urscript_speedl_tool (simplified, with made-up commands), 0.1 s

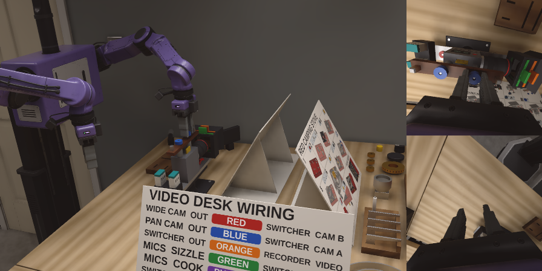R -372 505 1112, 0 100 -1, -39 1 92, 38. L -97 526 1355, 0 100 0, 42 0 91, 26. Base. Camera 755, -3 37 93, 100 8 0

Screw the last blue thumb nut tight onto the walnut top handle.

right: speedl(in_tool([0.000, 0.000, 0.000, 0.00, 0.00, 0.00]), a=5)
right: rq_move(151)
left: speedl(in_tool([0.000, 0.000, 0.000, 0.00, 0.00, -2.13]), a=5)
left: rq_move(145)
set_base([0.000, 0.000, 0.00])
